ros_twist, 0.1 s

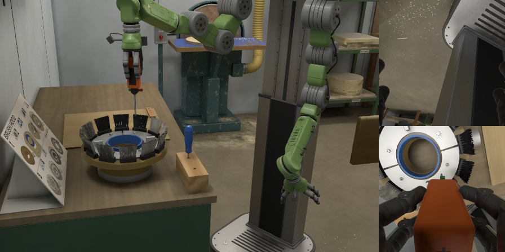R 611 -238 1200, -1 1 -100, -75 -66 0, 35, tips 19 -24 146, 18 27 146, -18 25 146, -18 -25 146. L 88 214 643, -53 1 -85, 36 -90 -23, 126, tips 18 74 147, 18 -74 147, -18 -74 147, -18 74 147. Base. Camera 1523 898 1577, -68 -63 -37, -69 73 2

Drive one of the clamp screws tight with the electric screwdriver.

right_twist: {linear: {x: 0.000, y: 0.000, z: 0.000}, angular: {x: 0.00, y: 0.00, z: 0.00}}
right_gripper: {position: 0.020}
right_thumb: {thumb_x: 0.000, thumb_y: 0.000, thumb_z: 0.000}
right_index: {index_x: 0.000, index_y: 0.000, index_z: 0.000}
right_middle: {middle_x: 0.000, middle_y: 0.000, middle_z: 0.000}
right_ring: {ring_x: 0.000, ring_y: 0.000, ring_z: 0.000}
left_twist: {linear: {x: 0.000, y: 0.000, z: 0.000}, angular: {x: 0.00, y: 0.00, z: 0.00}}
left_gripper: {position: 0.126}
left_thumb: {thumb_x: 0.000, thumb_y: 0.000, thumb_z: 0.000}
left_index: {index_x: 0.000, index_y: 0.000, index_z: 0.000}
left_middle: {middle_x: 0.000, middle_y: 0.000, middle_z: 0.000}
left_ring: {ring_x: 0.000, ring_y: 0.000, ring_z: 0.000}
cmd_vel: {linear: {x: -0.005, y: -0.004}, angular: {z: -0.09}}
